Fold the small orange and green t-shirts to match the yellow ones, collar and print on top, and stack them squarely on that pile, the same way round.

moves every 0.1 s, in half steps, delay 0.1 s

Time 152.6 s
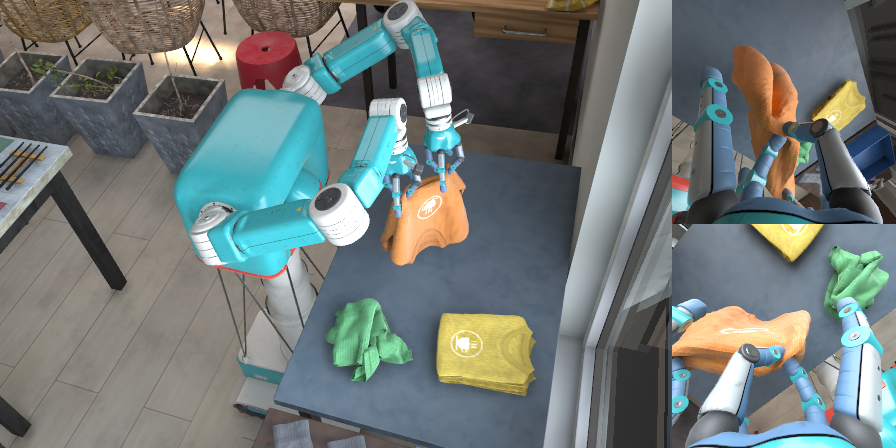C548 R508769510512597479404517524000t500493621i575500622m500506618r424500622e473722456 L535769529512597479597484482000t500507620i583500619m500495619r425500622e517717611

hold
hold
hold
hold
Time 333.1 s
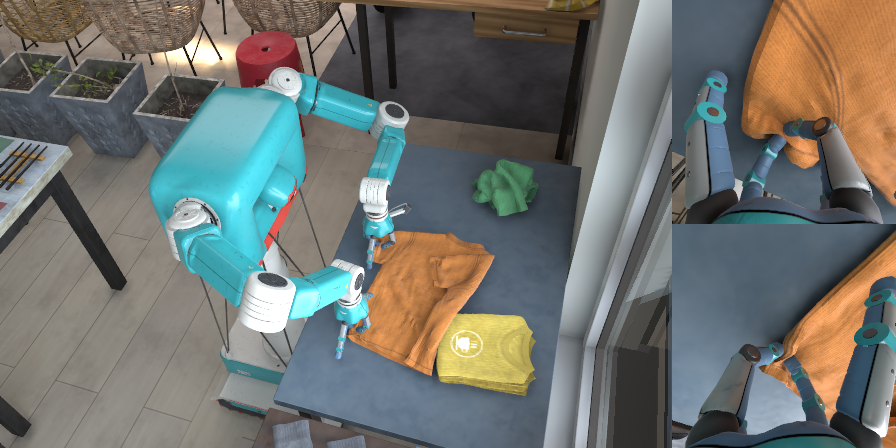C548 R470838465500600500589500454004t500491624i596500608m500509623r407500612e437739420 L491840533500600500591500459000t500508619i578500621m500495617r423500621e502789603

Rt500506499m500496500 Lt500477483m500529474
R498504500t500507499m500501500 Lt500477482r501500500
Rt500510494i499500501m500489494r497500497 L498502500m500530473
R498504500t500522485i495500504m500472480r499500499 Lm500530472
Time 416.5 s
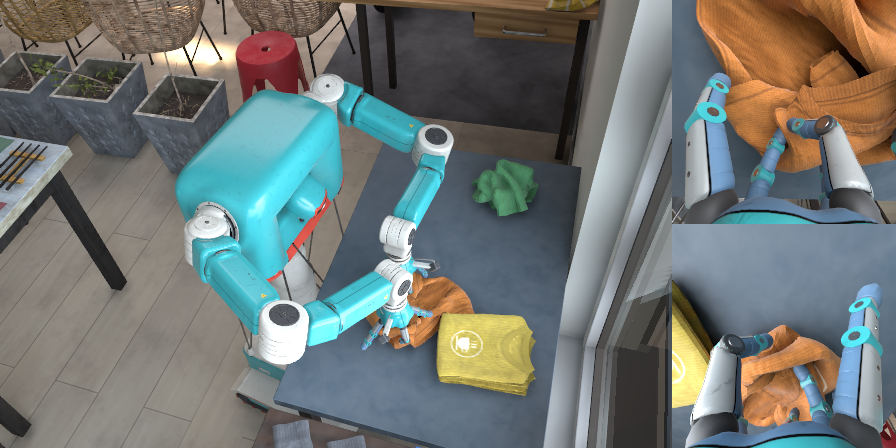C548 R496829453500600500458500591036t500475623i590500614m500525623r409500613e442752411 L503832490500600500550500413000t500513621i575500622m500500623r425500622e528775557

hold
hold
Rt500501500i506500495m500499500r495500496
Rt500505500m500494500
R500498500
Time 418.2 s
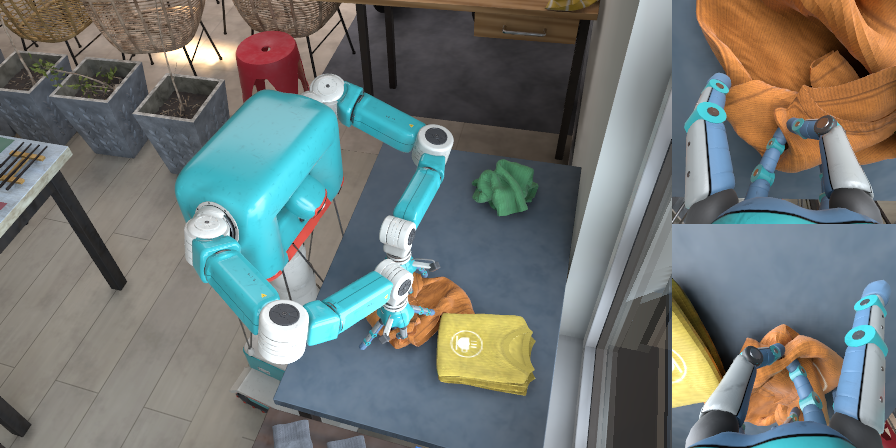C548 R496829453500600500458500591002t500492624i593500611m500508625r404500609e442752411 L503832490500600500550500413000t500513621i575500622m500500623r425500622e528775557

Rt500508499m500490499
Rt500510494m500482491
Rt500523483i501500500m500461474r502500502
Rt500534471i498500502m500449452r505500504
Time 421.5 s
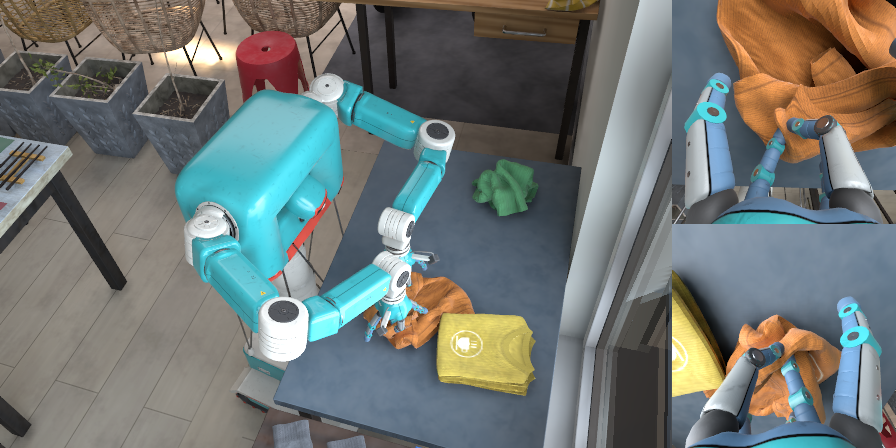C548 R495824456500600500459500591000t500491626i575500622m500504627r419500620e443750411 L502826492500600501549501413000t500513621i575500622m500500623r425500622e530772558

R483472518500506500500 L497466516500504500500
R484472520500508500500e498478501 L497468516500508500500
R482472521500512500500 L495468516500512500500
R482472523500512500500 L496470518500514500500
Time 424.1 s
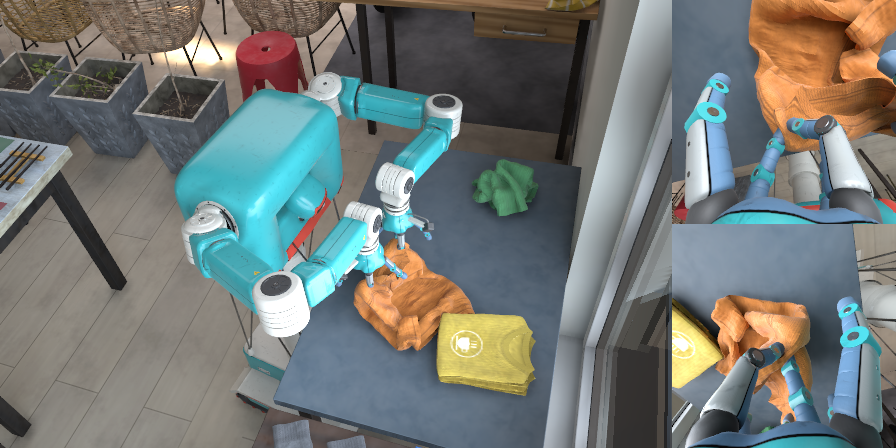C548 R483802476500600500500500600000t500491626i575500622m500504627r419500620e445735416 L504802504500600500512500401000t500513621i575500622m500500623r425500622e536758567

R491468543502530499500 L516468516499528498500
R494472544502530499500 L518472517499528498500
R497476546502532499500 L520476516500530500500e509480527
R500480544503532501500 L518480517503530501500e506466523
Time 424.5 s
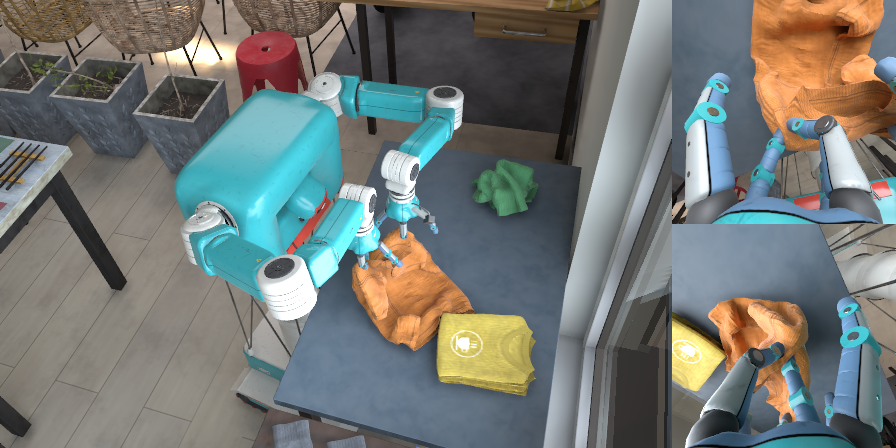C548 R481796484500600500522500598000t500491626i575500622m500504627r419500620e448730421 L508796507501600500491500400000t500513621i575500622m500500623r425500622e537755571

R503482547503532501500 L521482518503530501500
R505484551504530501500 L521484518503530501500
R506488555505530502500 L522488520504530501500
R509486556505530502500 L523486518504530501500e504482518
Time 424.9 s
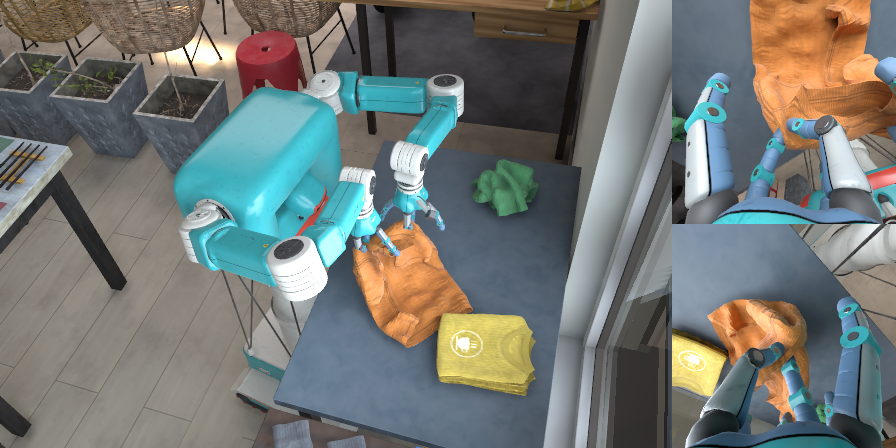C548 R482792495500600502544498590000t500491626i575500622m500504627r419500620e454726428 L513792511499600501469501405000t500513621i575500622m500500623r425500622e539750576

R510486556504532501500e516498522 L523486518504532501500e503470520
R511488557504532501500e521490543 L524488519504532501500e500478519
R513490557504530501500e521484548 L523490518504530501500
R513492557505530502500 L524492519504530501500m500538455
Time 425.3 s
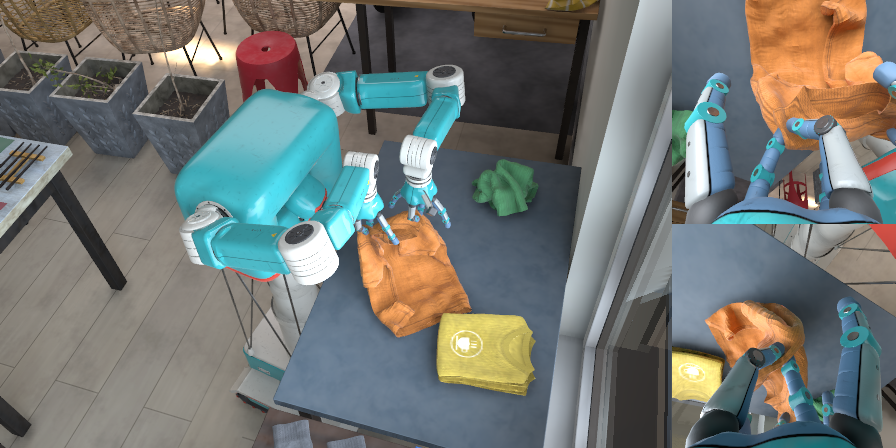C548 R484790507500600506564496577000t500491626i575500622m500504627r419500620e459724437 L518790514499600505448504415000t500513621i575500622m500500623r425500622e539746580

R514496552507528502500 L522496520504528501500
R517498549508526499500 L522500520504524501500e501490516
R519506550510522499500 L524506521506522500500e501480521
R522514552512518498500 L524512521506520498500e501486521
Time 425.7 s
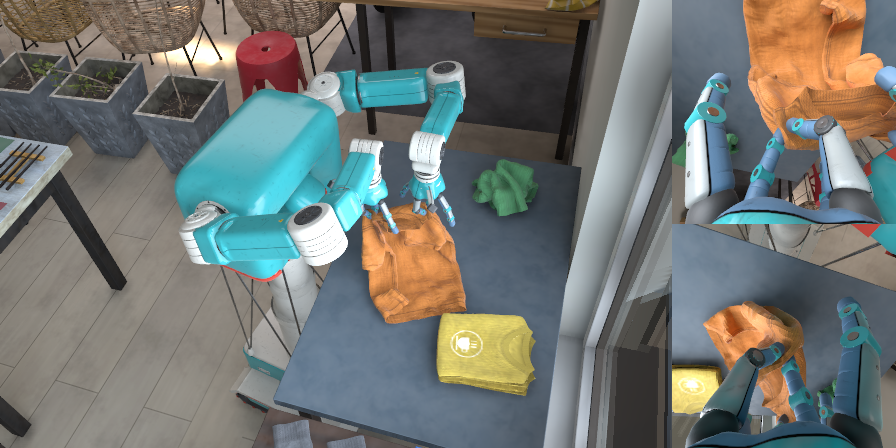C548 R488790518500599510579493562000t500492626i575500622m500504627r419500620e463723446 L523790519500600509431506427000t500513621i575500622m500500624r425500622e540745583

R525520549512518498500 L522518522504518499500e503504522
R526524546512518498500 L522524522504518499500
R526526546512518498500 L522528522504518499500
R526532544510518499500 L520532523504518499500
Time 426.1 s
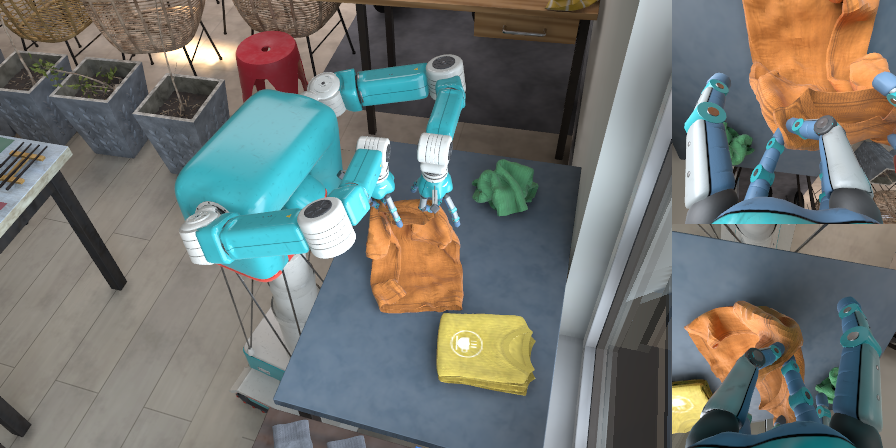C548 R494794529503598519586488549000t500492626i575500622m500504627r419500620e467727453 L528794523502599512422509438000t500513621i575500622m500500624r425500622e540744588

R524534540510518499500 L520534523504518499500
R522536539512518498500 L518534521504518499500
R518536534512516498500 L513534521504516499500
R515536531509512497500e509520520 L512536521504512499500
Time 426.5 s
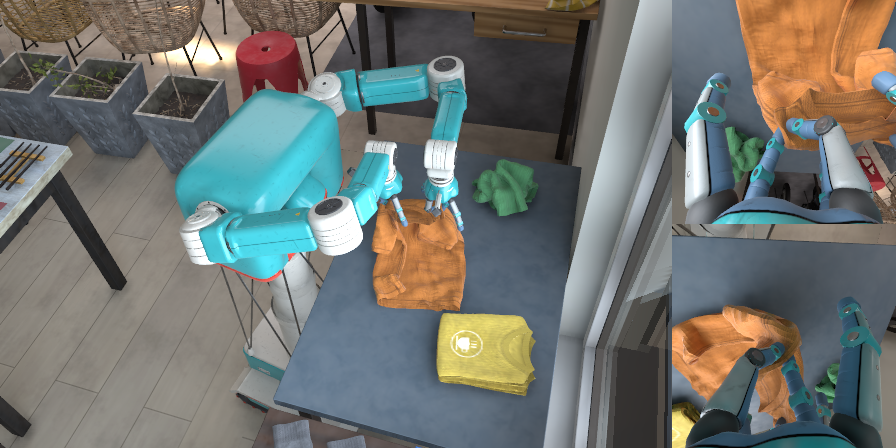C548 R499802538507596526592484536000t500492626i575500622m500504627r418500620e470734459 L533802528504599515414511450000t500513621i575500622m500500624r425500622e541748591

R512538528509506497500 L512538521502506499500
R511540526509504497500 L511540520500504500500
R509542520509502497500 L508542516
R508540516507502496500 L507540514500502500500
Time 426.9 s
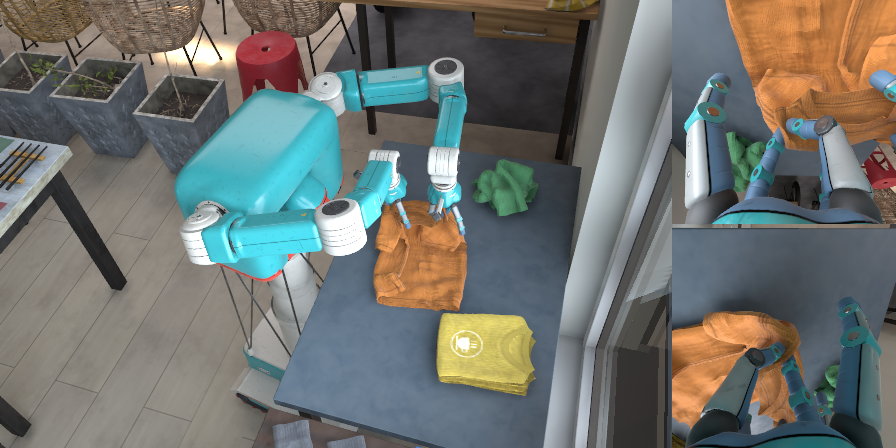C548 R503810544511594532593480529000t500492626i575500622m500504627r418500620e472740463 L536811533505599516411512455000t500513621i575500622m500500624r425500622e541752595

R505536515506502498500 L506536513
R505534513506502498500 L504534511500502500500
R503528509506502498500 L501528510
R503524508 L501522508
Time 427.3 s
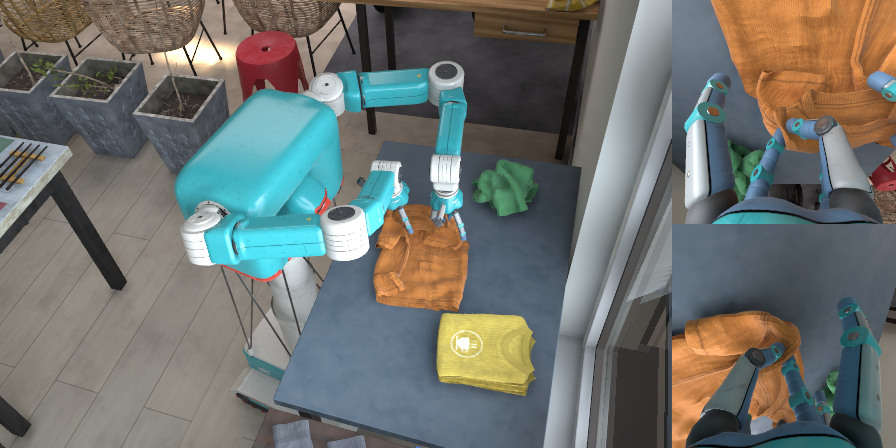C548 R504819547513592536593477527000t500492626i575500622m500504627r418500620e474746464 L537819535506599516411512457000t500513621i575500622m500500624r425500622e541757598

R500518506502502499500 L502516506
R499514504502500499500 L502514506
hold
L498500501
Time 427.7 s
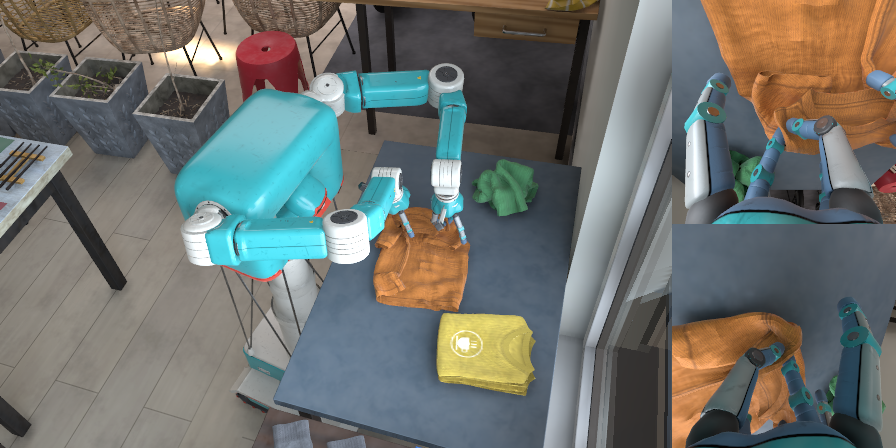C548 R505824549514591538593475526000t500492626i575500622m500504627r418500619e474750465 L538824537506599516411512457000t500512621i575500622m500500624r425500622e541759599

hold
hold
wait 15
R499498503t500536469m500450449r497500498 L499498503t500474481i501500500m500538457
R499500503t500525481i506500497m500463469r494500496 L501498504t500482488i507500497m500526473r494500497
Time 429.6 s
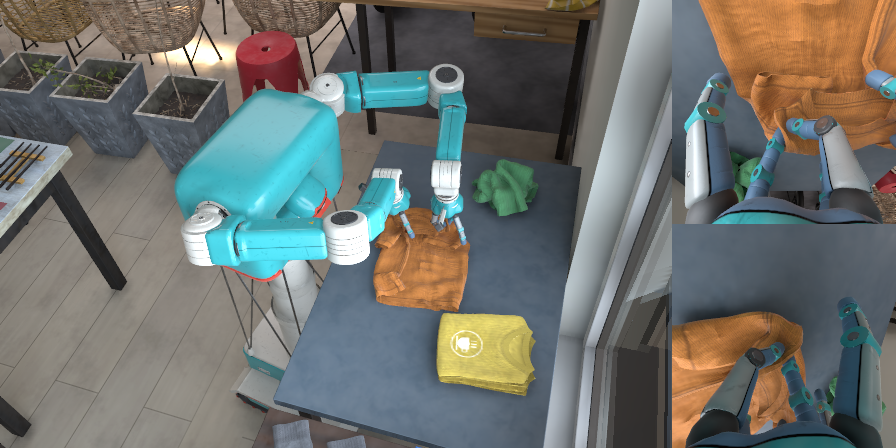C548 R505824548514591538593475526000t500492626i575500622m500504627r417500619e474750465 L538824537506599516411512457000t500512621i575500622m500500624r425500622e541760599

R499500504t500502493i512500494m500485486r493500495 L501498504t500498498i512500494m500499493r485500491
R499500504t500487497i515500491m500512495r490500492 L503498503t500509502i515500490m500480499r484500490
Rt500485498m500523497r493500494 L504498505t500512503i514500490m500478500r487500491
R498500505t500485500i506500495m500525496r494500495 L502500506t500513504i510500492m500478502r491500493
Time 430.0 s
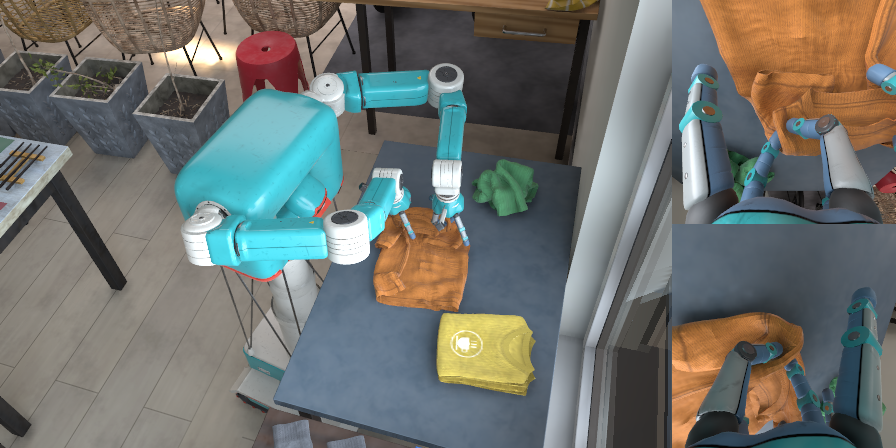C548 R505825549514591538593475526007t500485622i588500615m500506622r412500615e474750466 L539825538506599516411512457011t500516621i588500615m500491621r411500614e541760599

Rt500494501i505500496m500515500 L502500506t500505501m500489501r494500495
R499500504t500499501m500504501 L502498506t500501500i503500497m500497501
R499500504t500502501m500499502 L504498505
R498500505e501494508 L502500506t500499500
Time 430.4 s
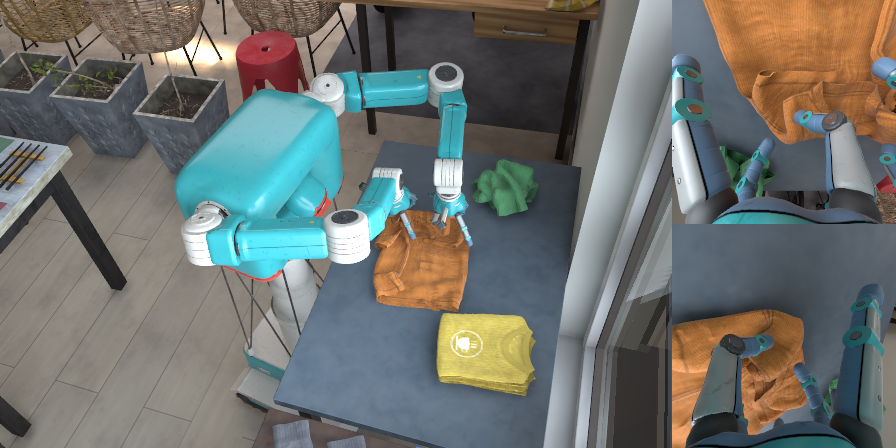C548 R505825550514591538593475526035t500476623i591500613m500525623r410500613e474751466 L540825539506599516411512457034t500524623i595500609m500476623r404500609e541760601

R499498504i503500497e500492506 Li500500501m500501500
Ri503500497m500499500e501500502 L501496504
R496488501 L503488501498500501500i500500501
R494478502498500501500i506500495 L502480499494500502500
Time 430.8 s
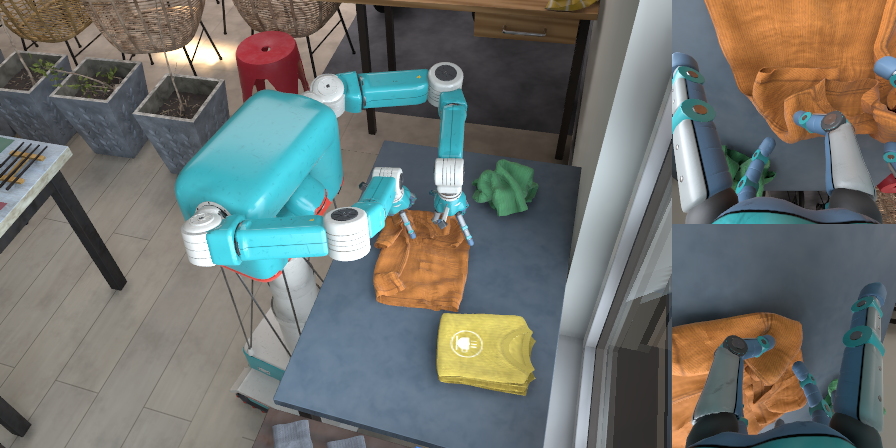C548 R505825551514591538593475526032t500477623i591500613m500523623r409500613e474750468 L540825539505599516411512457032t500523623i596500609m500477623r404500608e541760601

R492466501496500501500 L503468497492498501500
R487460500494500502500 L502464495492496501500i501500499
R488458496492502503500i502500498 L506460492491494503500
R489460491491502503500 L508462487489490504500
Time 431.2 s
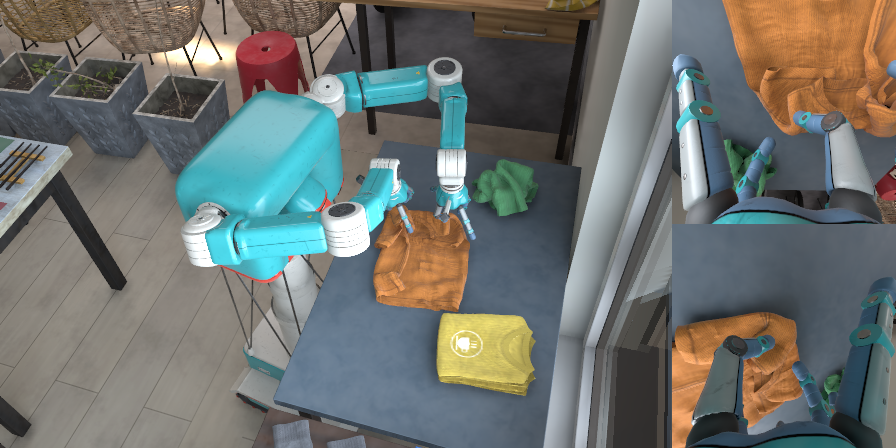C548 R504818550513593535594477526032t500477623i596500608m500523623r409500613e474746467 L541819538504599511411509455032t500523623i595500610m500477623r404500608e541758604

R487468481487508506500e498486494 L509470476490482501500
R488478470486516509500e498492488 L509476465494476500500
R487484456486520509500 L511482452496472501500
R483488444484520510500 L510484444496470501500
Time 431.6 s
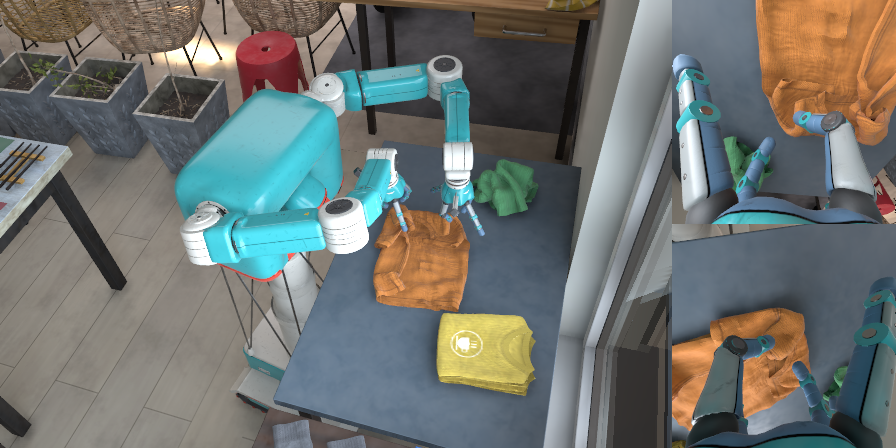C548 R501813545510596526597484520032t500477623i596500608m500523623r409500613e473742466 L543813532502600505419504442032t500523623i595500610m500477623r404500608e541755602

R479490439484520510500 L507486439496470499500
R478490436484520510500 L503486435496472499500
R480492435485518511500 L500490437494472500500
R483496438487518511500 L496492440494472500500
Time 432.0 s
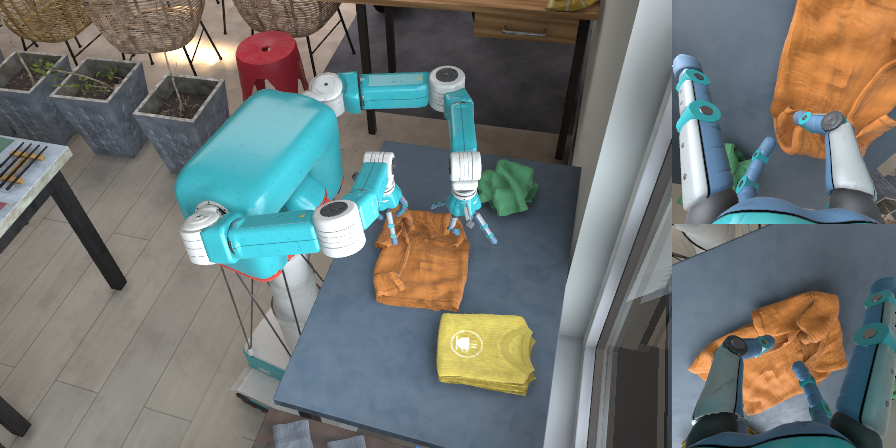C548 R497811531506599514600493507032t500477623i596500608m500523623r409500613e472737460 L545811519500600502433502426032t500523623i595500610m500477623r404500608e541755591

R485500444489516506500 L491496444496470499500
R486502446492516503500e486482465 L484498448497470499500
R490504444494514502500 L481502451497472499500
R494506445497514503500 L481506451496472499500
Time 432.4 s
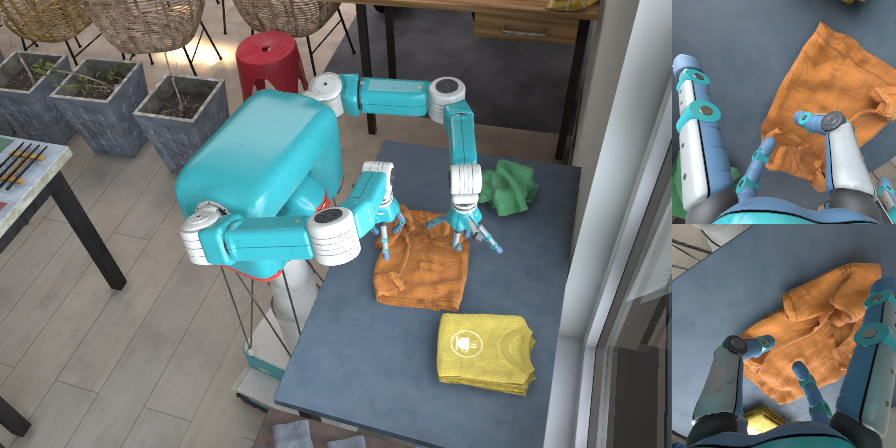C548 R494811518503600506600497495032t500477623i596500608m500523623r409500613e469734453 L543811506501600499451500413032t500523623i595500610m500477623r404500608e540756580

R496512446497514503500 L483512451497470499500
R498514446494514502500 L483516451497470497500
R500516445494514502500 L481520451497470497500
R500518449496512501500 L480522454496472499500
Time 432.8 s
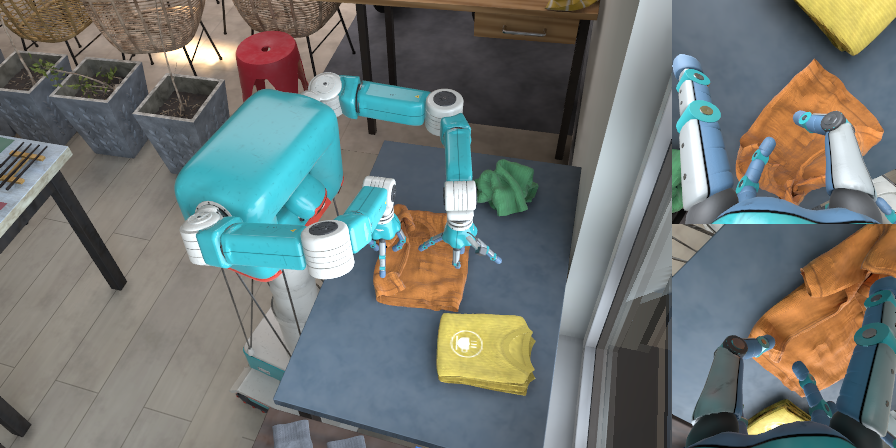C548 R494814506502600503599499484032t500477623i596500608m500523623r409500613e466734445 L540814495503600497472498404032t500523623i595500610m500477623r404500608e537758570

R502518457496510501500 L482524453497472499500
R502514463496510501500 L483526457497474497500
R502510474498508501500 L485522463497478497500
R500508481498506501500 L488518470497482499500
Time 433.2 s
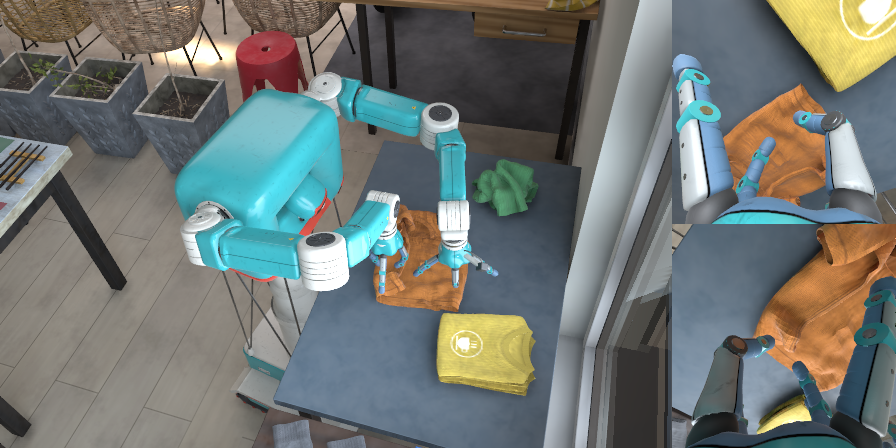C548 R494818497501600501597500477032t500477623i596500608m500523623r409500613e464736439 L537820486505600496492496400032t500523623i595500610m500477623r404500608e533761561

L490514478498486501500
L493510486497490499500
L496504493
hold
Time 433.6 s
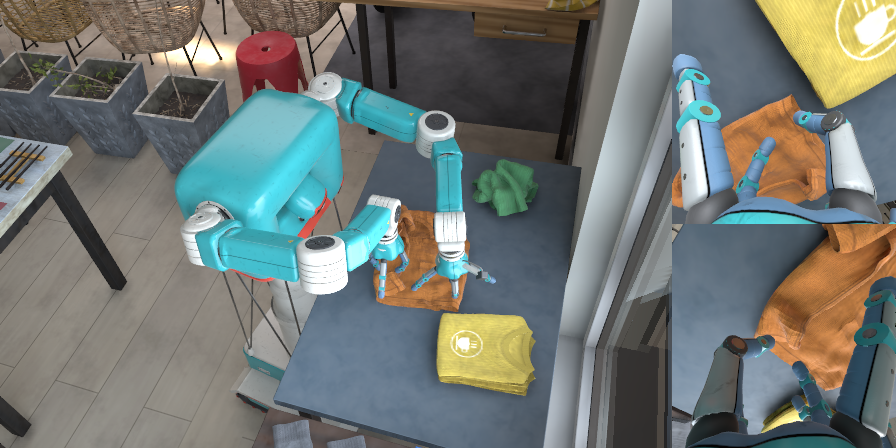C548 R494820495500600500597500475032t500477623i596500608m500523623r409500613e463736437 L535823481506600495501495400032t500523623i595500610m500477623r404500608e530763556

L498498501
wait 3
R496496501500496500500t500495500m500505500 L499498503501496502500t500497499i501500499m500504499
R496496501500492500500 L501502502501490502500t500494498i499500500m500509497r502500502
R495496504500486500500 L501506502501482502500t500499500i502500498m500501500r499500500
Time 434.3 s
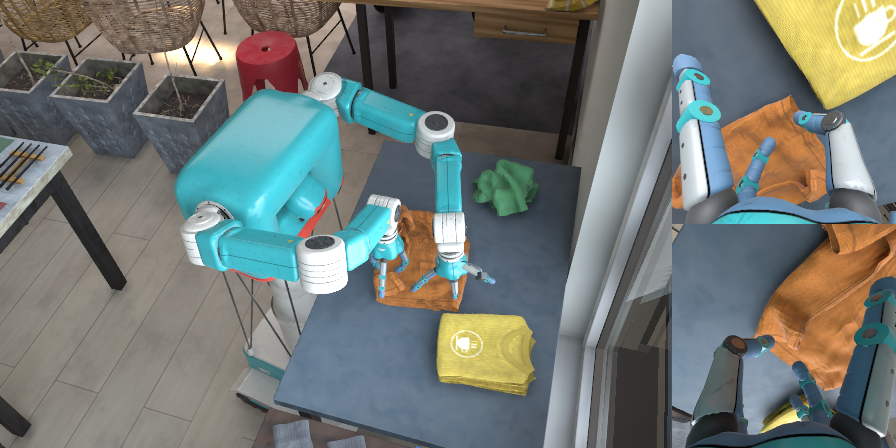C548 R494819496500600500597500476034t500477623i596500608m500524623r409500613e463736438 L535824481505600495502495400031t500522623i595500610m500478623r404500608e530764555

R493498504500482500500e501498502 L499510503500476500500i503500497
R493496504500480500500e501496504 L499512503501472502500t500503501i502500498
R493496504500476500500e501498504 L499512503499470503500i502500498
R493496504500472500500 L499514503499470503500
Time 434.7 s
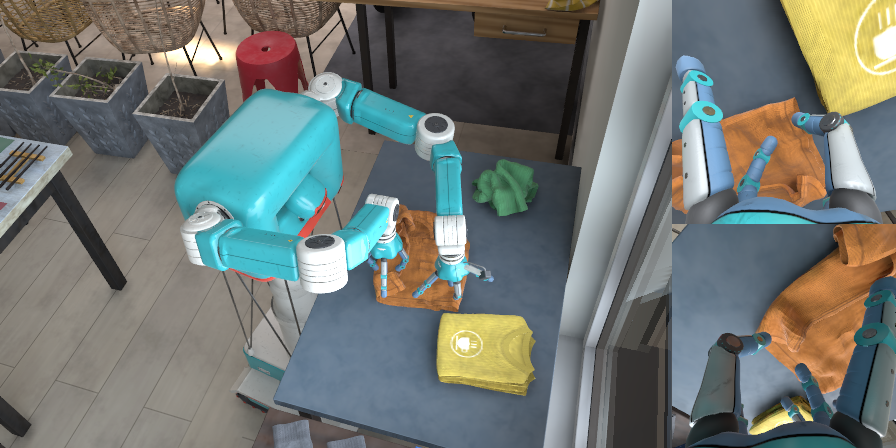C548 R493819496500600500599500488042t500473623i596500608m500528623r409500613e463736438 L535826482505600496518495402028t500521623i593500611m500479623r404500609e529765555

R491496505500468500500 L499514503501472502500i502500498
R493496504500464500500 L501514502501474502500
R495496504500464500500 L498514501501480502500
R496496506500464500500 L498514501500488500500i504500496
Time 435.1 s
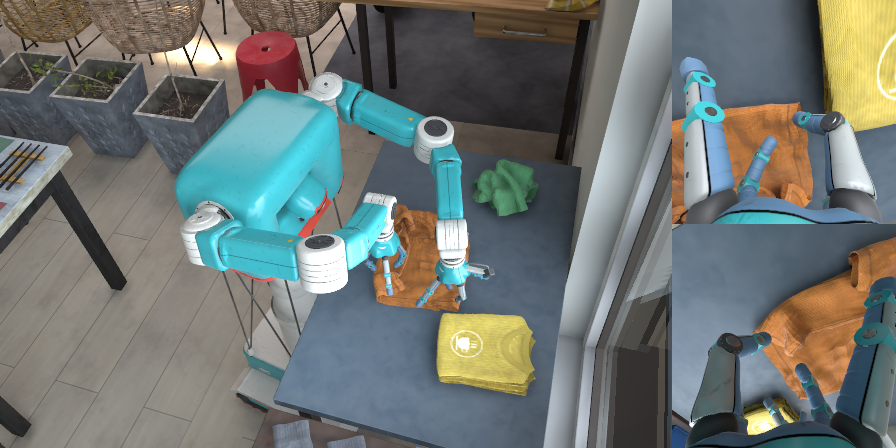C548 R492819497500600500599500512042t500473623i596500608m500528623r409500613e463736438 L535830482504600497539496408029t500522623i592500612m500479623r405500609e529767555

R496496506500464500500 L498514501
R497498503500464500500 L499514503
R499498503499464498500 L497514503
R499498503499464498500 L496514501
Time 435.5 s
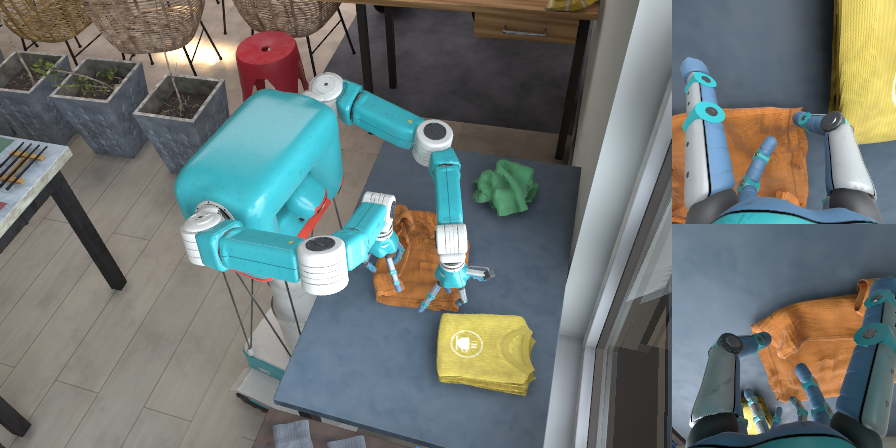C548 R491819498500600500593500538042t500473623i596500608m500528623r409500613e463737437 L535834482504600497544496410030t500522623i592500612m500479623r405500609e528769554

R499498504500464500500e501496504 L496512501
R503498501500464500500 L498508501
R506498500500464500500 L498504501
R510500499500464500500
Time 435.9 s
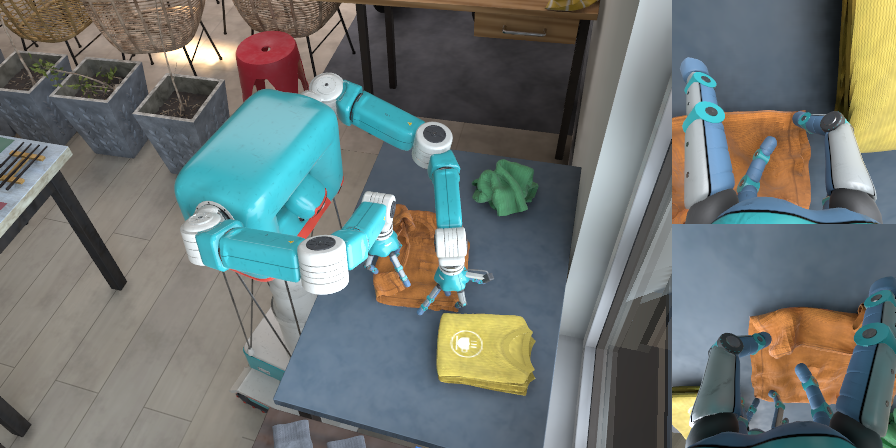C548 R492819498500600500579500562042t500473623i596500608m500528623r409500613e464737438 L535837482504600497544496410030t500522623i592500612m500479623r405500609e528771554

R512502498500464500500
R513502500500464500500
R512504498500464500500
R512504498499464498500
